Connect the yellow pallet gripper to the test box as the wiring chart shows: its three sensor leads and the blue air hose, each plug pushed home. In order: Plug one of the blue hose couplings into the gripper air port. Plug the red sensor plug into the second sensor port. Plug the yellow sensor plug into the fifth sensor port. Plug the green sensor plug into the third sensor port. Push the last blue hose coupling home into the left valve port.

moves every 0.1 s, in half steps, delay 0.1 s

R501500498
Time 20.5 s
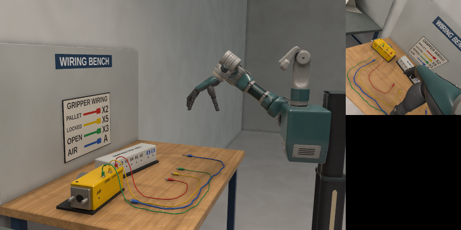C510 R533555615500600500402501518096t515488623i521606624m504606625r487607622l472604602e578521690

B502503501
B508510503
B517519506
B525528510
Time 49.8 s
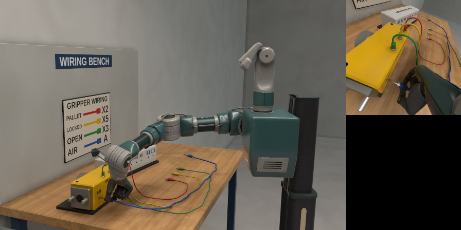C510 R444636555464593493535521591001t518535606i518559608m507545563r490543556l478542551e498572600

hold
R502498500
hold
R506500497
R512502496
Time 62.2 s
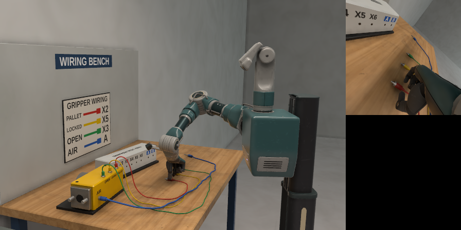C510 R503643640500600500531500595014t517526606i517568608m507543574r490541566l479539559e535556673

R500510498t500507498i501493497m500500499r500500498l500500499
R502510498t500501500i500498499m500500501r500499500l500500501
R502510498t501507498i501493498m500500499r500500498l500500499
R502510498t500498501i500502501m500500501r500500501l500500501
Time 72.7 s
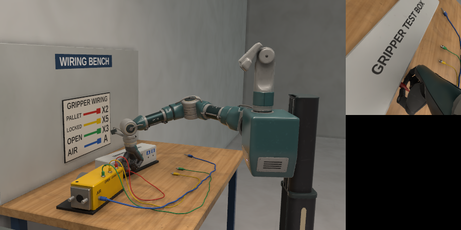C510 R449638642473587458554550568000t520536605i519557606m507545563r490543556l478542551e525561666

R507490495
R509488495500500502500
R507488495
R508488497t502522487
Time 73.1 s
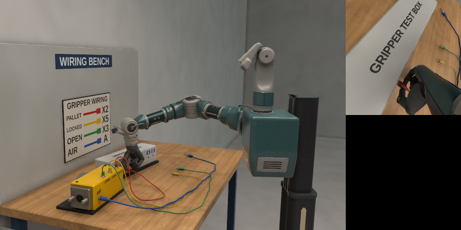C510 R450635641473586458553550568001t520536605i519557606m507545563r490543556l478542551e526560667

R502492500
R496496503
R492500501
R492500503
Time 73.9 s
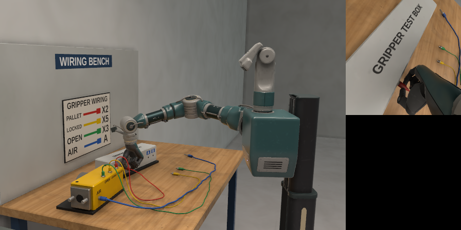C510 R449635642473587458553550568001t519536605i519557606m507545563r490543556l478542551e525560666

hold
hold
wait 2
R504502497502502502500
R506506497
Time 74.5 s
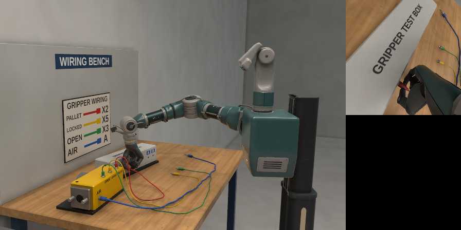C510 R449635642472587458554550568001t519536605i519557606m507545563r490543556l478542551e525560666

R506508497
R507508495
R507508495
R505508495
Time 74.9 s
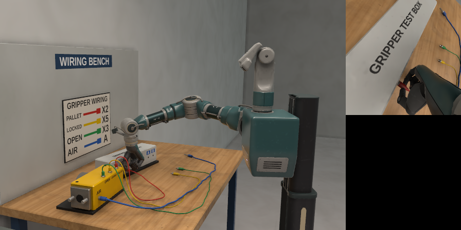C510 R450637641472587459554550568001t519536605i519557606m507545563r490543556l478542551e526560667

R505508495
R502506498
R496502503
R492498503
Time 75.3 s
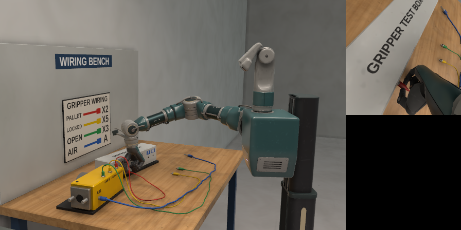C510 R449639641472587459554550568001t519536605i519557606m507545563r490543556l478542551e525561666

R492498503
R492498503
R502498498
hold
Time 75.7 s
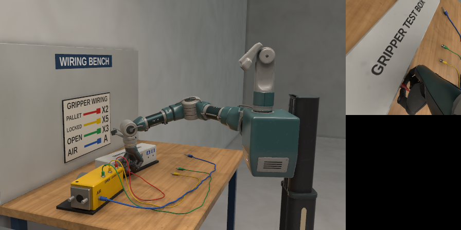C510 R449639642472587459554550568001t519536605i519557606m507545563r490543556l478542551e525561666

hold
hold
hold
hold
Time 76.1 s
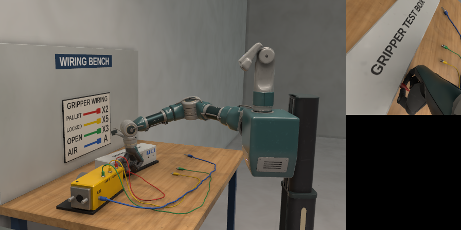C510 R449639642472587459554550568001t519536605i519557606m507545563r490543556l478542551e525561666

R504498497
R509494495
R515492490
R519488489
R517488490
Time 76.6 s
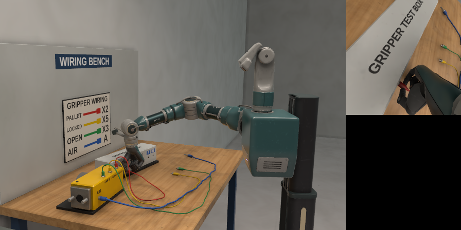C510 R451638641472587459554550568001t519536605i519557606m507545563r490543556l478542551e526560667

R511490492
hold
hold
hold
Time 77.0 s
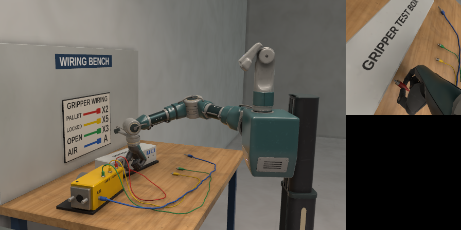C510 R452636640472587459554550568001t519536605i519557606m507545563r490543556l478542551e527560668

R502500498502496502500t502522487
R498498498503490506500
R496498501505488509500
R498500502505488509500
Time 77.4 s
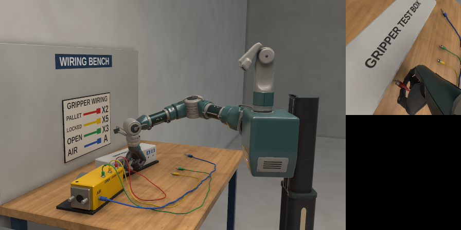C510 R451636640471587459548550572000t518536605i519557606m507545563r490543556l478542551e528560668

R498502502505490505500
R494500503503496504500
R492498503
R493498505
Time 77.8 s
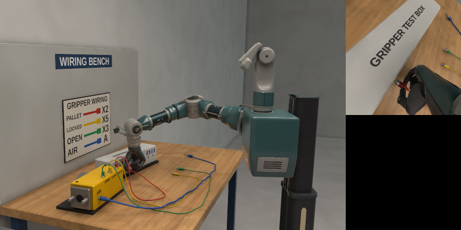C510 R450637641470586459543550575000t518536605i519557606m507545563r490543556l478542551e528560669

R492498503
R492498503
R490498503
R490496503
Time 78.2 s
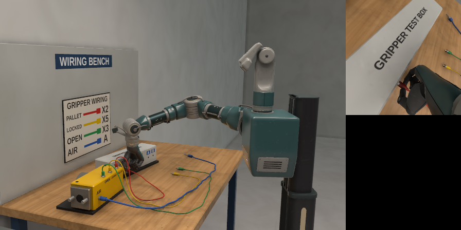C510 R448637642471587459543550575000t518536605i519558607m507545563r490543556l478542551e527560668

R488496504
R484496504
R484496504
R485494506
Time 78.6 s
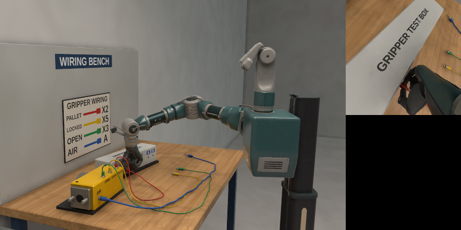C510 R447637643471587459544550575000t517536605i519558607m507545563r490543556l478542551e526561667

R485494506
R488496502
hold
hold
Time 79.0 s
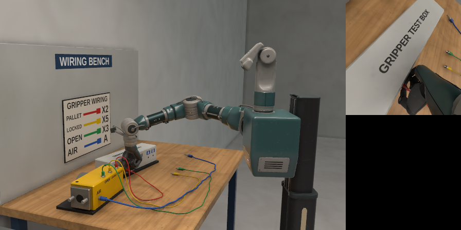C510 R446637643471587460544550575000t516536605i519558607m507545563r490543556l478542551e525561666

R494496501t505523484i505477484
R498498498500500500500t504518489i504482489
R502498498t501507497i501493497
R504500497t500499500i500499500
R505500495t499499500i500501500
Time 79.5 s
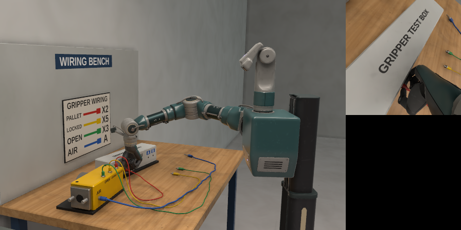C510 R447637643470587460544550575001t517536605i518558607m507545563r490543556l478542551e526561667

Rt500498500
Rt500498500i500501499
Rt500495500i500503499
Rt499496500
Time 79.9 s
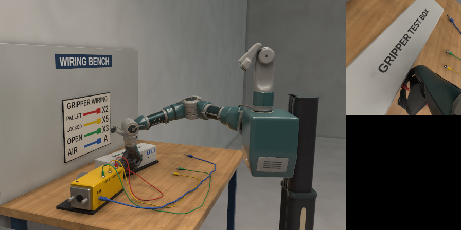C510 R447637643471587459544550575005t516533606i518561607m507545563r490543556l478542551e526561667

R504498497t499498500i499503500
Rt500499500m500499504r500499502l500499501
Rt501500501m500499506r500498506l501498505
R504496499t501497501i499504501r500499504l500498504
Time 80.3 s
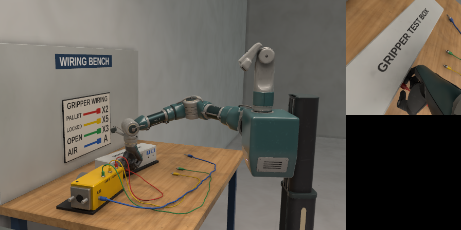C510 R447637643471587459544550575009t516530606i518564607m507544566r490542558l478541552e526561667

R510484503t501496501m500500506r500498506l501498504
R519472506m500500506r500499505l501499504
R525464509
R534464512502498498500l500500503
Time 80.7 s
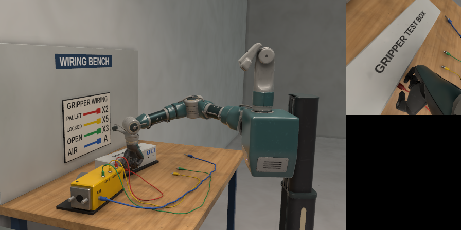C510 R450633644470587459544550575015t517526607i517567608m507544572r490540564l479539557e530559670

R546472514507496495500r500500501l500500502
R560484514511494492500
R577494516517492492500e540488525
R588500521521492489500
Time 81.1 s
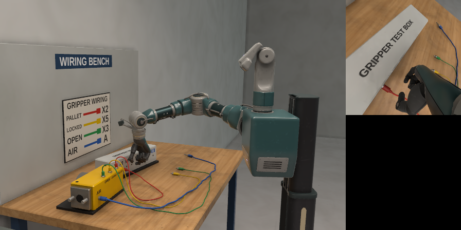C510 R461628648475590464543544579015t517526607i517568608m507544574r490540566l478539559e538556675

R594502522522490487500
R596504521522490487500
R595504519522490487500
R595506519522490487500
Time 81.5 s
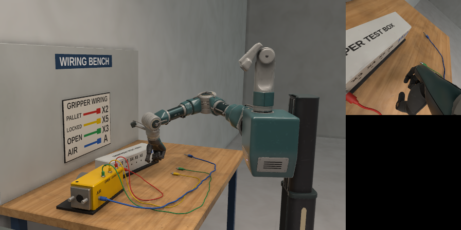C510 R484629654487597480539524589015t517526607i517568608m507544574r490540566l478539560e549557681

R595504519522488487500
R593504520522488487500e545508516
R583508517520492487500
R568514513517494490500
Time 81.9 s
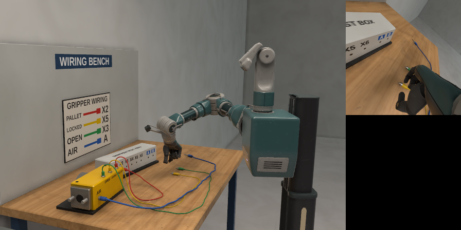C510 R504631659497600495533506594015t517526607i517568608m507544574r490540566l478539560e559559685

R543528508511496492500
R523540503
R508542499502498498500
R504534497
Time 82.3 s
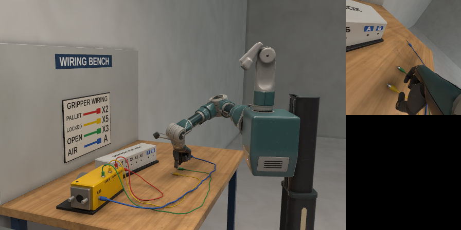C510 R510637660500600500531500595015t517526607i517568608m507544574r490540566l478539560e560561686

R502518498
hold
hold
R500500498
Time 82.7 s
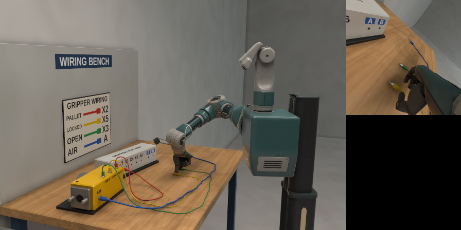C510 R511641660501600500531500595015t517526607i517568608m507544574r490540566l478539560e559562686

R498504498
R498506498500502502500
R498508500
R496510501
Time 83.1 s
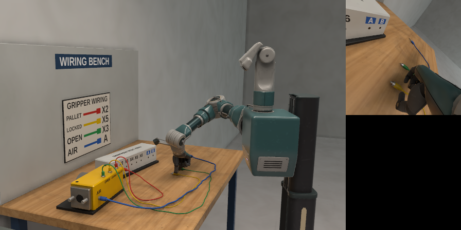C510 R510642660500600500531500595015t517526607i517568608m507544574r490540566l478539560e558562685

R496510499
R498508498t500501500i500499500
R500508498t501506498i501495498m500499499r500500499l501500499
R502510498t500502500i500499500m500499501r500500501l501500500
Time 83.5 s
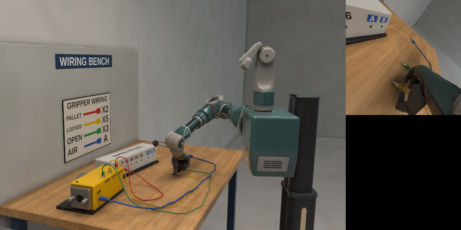C510 R509645661500600500531500595011t517529606i518565607m507544573r490540565l479539559e557563685

R502510498t501507498i501494498m500500499r500500499l500500499
R502510498t500498501i500501501m499500501r500500501l500500501
R502508498t500503499i501495499m500500499r500500499l500500499
R502508498t500497501i500503501m500500501r500500501l500500501
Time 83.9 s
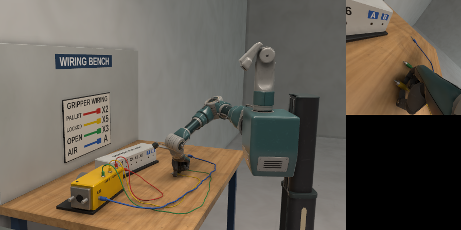C510 R509647661500600500531500595008t518530606i518564607m506543574r490540566l479539559e556563685

R502508498
R502498498
R502498500i499503502
hold
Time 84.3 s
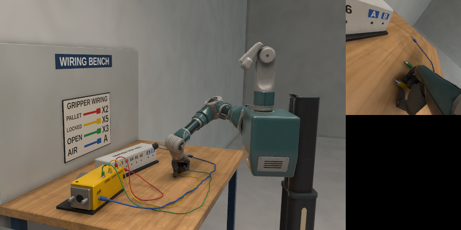C510 R509647661500600500531500595010t518529606i518565607m507544574r490540566l478539560e556563685

hold
hold
Ri499502501
Ri499501501
Rt500505500i500496501
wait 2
Ri501495500
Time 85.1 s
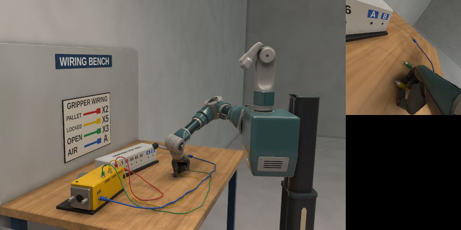C510 R509647661500600500532500595005t518533606i518562608m507544574r490540566l478539560e556563685

Rt500501500
Rt500502500i501495500
Rt500504498i500496498r500500499l501500499
Rt501514492i502487492m500500497r500500497l501500498
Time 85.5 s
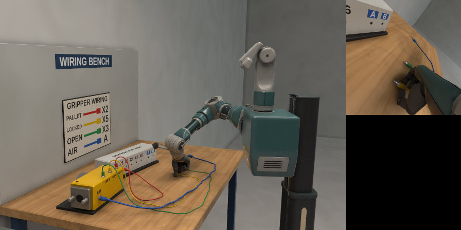C510 R509647661500600500532500595002t518534607i519559608m507544574r490540566l478539560e556563685

Rt503522485i504480485l501500497
Rt503523484i505479485m500500497r500500497
Rt504524484i505478485m500500497r500500497l501500497
Rt504523486m500500497r500500497
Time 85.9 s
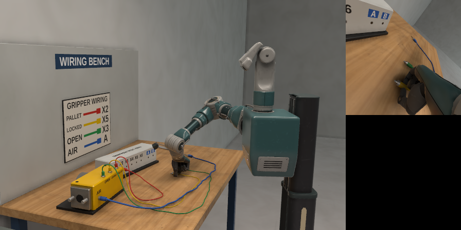C510 R509647661500600500531500595000t518536604i519558606m507544570r490540563l479539557e556563685

Rm500500497r500500497l501501498
Rm500500497r500500497l500500498
hold
R502490498t503522485i505477484m500500497r500501497l500500498
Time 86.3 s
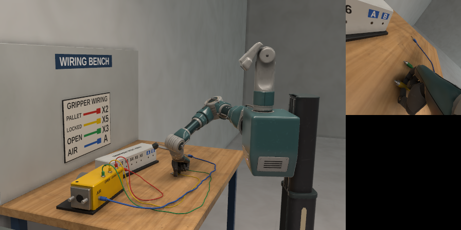C510 R509647661500600500531500595000t518537605i519558607m507544567r490540559l479539554e556563685

R502474498
R500456498m500500497r500501498
R500442498498502500500m500501498r500501498l500501499
R488446498492506503500
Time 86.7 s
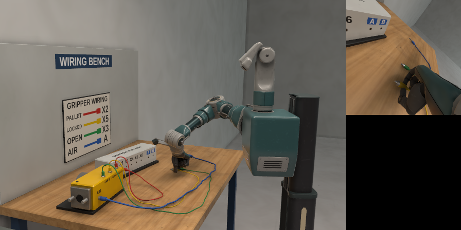C510 R508637661499600498532502595000t517537605i519558607m507544563r490541557l479540552e559562686

R469460496485510508500
R453474496477512511500r499502499l500501499
R445484497471516512500
R441488496470518514500
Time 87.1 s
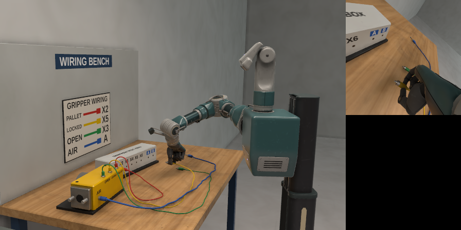C510 R497633660490598481542521588000t517537605i519558607m507545563r490543556l478541551e560561686

R441490496472516514500
R443490496472516514500
R443490496470516514500e492496497
R440502502476514513500e483494494
